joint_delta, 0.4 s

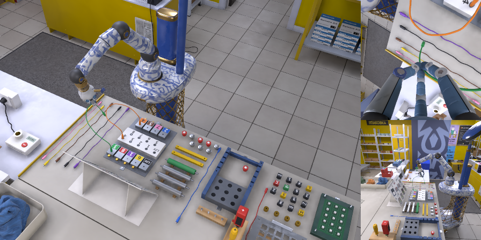R joints 8 34 -5 85 -1 78 -10, 493 -103 1027, -30 1 -95, 95 -5 -30, 0, tips 0 -5 148, 6 4 149, -8 5 149. Torso joints 573. Base. Camera 1536 928 2382, -62 -29 -72, -46 88 4

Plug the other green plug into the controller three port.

R500516503509497477492510t500516492i480488487m520489488 B500500500
